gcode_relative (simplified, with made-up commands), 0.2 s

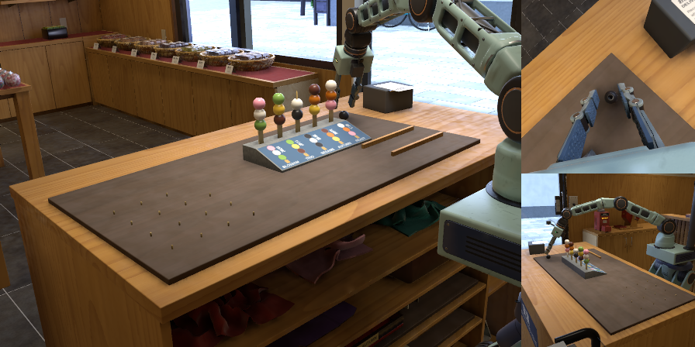R 767 -338 72, 43 -23 -88, -47 -89 0, 41. Base. Camera -357 881 468, 73 -58 -35, -63 -77 -5

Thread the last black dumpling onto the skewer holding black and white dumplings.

G91 G1 X-1.0 Y-0.3 Z-9.0
